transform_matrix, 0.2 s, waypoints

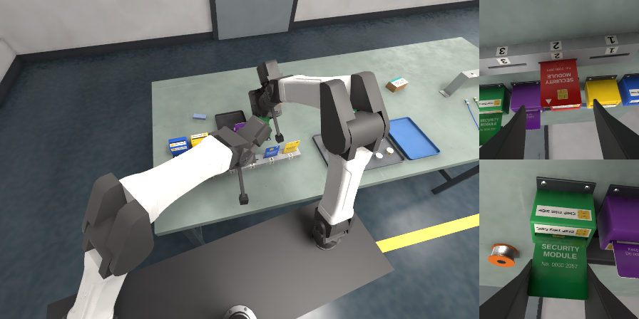R 518 -307 897, 57 -7 -82, 13 99 0, 53. L 363 -131 913, 65 -6 -76, 9 100 0, 70. Camera 19 -24 1493, 50 -19 -84, -35 -94 0
right matrix: -0.811 0.125 0.572 0.518 0.103 0.992 -0.072 -0.307 -0.576 0.000 -0.817 0.897; gripper: 0.053
left matrix: -0.753 0.086 0.653 0.363 0.066 0.996 -0.055 -0.131 -0.655 0.001 -0.755 0.913; gripper: 0.070

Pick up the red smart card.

right matrix: -0.807 0.126 0.576 0.517 0.101 0.992 -0.076 -0.307 -0.581 -0.004 -0.814 0.888; gripper: 0.050
left matrix: -0.766 0.083 0.638 0.373 0.059 0.997 -0.058 -0.133 -0.641 -0.007 -0.768 0.906
